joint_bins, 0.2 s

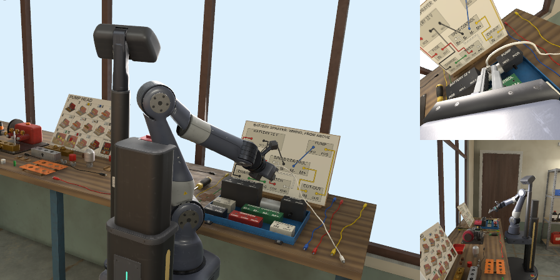R joints 44 -11 126 66 29 -73, 381 -174 180, 82 -17 -55, -29 -95 -14, 11. Torso joints 364. Base. Camera -979 -548 674, 88 40 -26, 43 -90 7

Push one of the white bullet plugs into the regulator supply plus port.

116 128 148 135 123 87 0 128 128 128 128
